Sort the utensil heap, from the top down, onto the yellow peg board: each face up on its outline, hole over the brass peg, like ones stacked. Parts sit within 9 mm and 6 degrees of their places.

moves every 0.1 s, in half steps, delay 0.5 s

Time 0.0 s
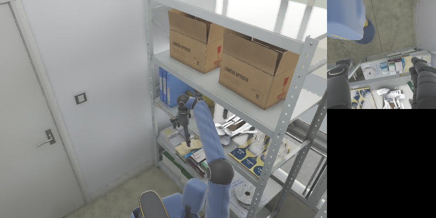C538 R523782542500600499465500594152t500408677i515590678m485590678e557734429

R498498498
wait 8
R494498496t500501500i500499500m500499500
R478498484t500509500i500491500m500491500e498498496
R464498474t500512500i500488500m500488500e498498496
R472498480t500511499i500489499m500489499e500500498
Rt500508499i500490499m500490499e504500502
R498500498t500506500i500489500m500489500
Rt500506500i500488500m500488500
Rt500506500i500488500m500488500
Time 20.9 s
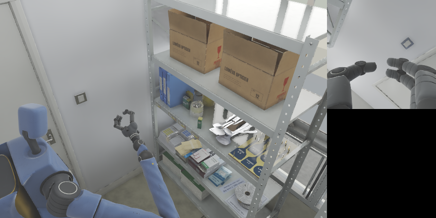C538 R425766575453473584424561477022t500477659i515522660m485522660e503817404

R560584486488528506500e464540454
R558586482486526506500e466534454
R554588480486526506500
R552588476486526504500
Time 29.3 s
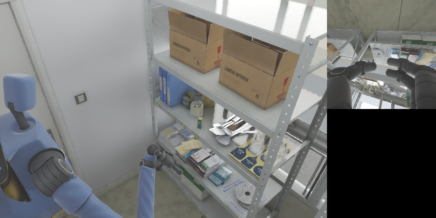C538 R515826510556582513452519586022t500477659i515522660m485522660e466824389

R496490500e490494500
Re494504502
hold
hold
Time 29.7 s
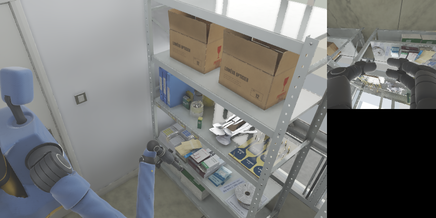C538 R515818510556582513452519586022t500477659i515522660m485522660e466816389

hold
hold
B503500500
B509500500
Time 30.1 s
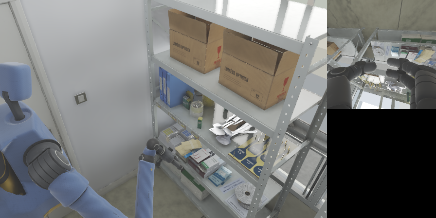C538 R515816510556582513452519586022t500477659i515522660m485522660e465812388

B516499500
B522498501
B529498501
B535497501
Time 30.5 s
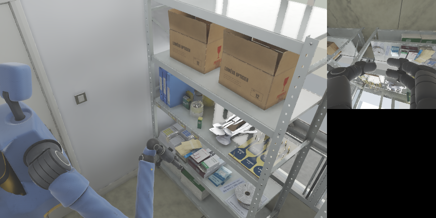C538 R515816510556582513452519586022t500477659i515522660m485522660e465812388

B540497501
B544497501
B548496500
B551496501
